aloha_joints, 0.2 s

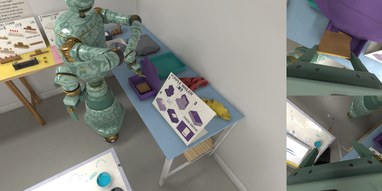R joints 103 11 70 107 28 132 10, 225 -579 402, 0 0 -100, 0 100 0, 110. L joints 98 -7 -109 89 123 -107 0, 386 -40 194, 12 29 -95, 77 -63 -9, 100. Torso joints 396. Base. Camera 595 -1015 1058, -10 65 -76, 99 15 0
[1.707, -0.129, -1.900, 1.546, 2.140, -1.871, 0.000, 0.91, 1.800, 0.190, 1.225, 1.871, 0.485, 2.301, 0.181, 1.00, 0.396, 0.000, 0.000, 0.000]

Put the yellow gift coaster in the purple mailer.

[1.585, -0.103, -1.892, 1.508, 1.862, -1.804, -0.209, 0.88, 1.801, 0.191, 1.226, 1.871, 0.485, 2.300, 0.180, 1.00, 0.396, 0.000, 0.000, -0.001]
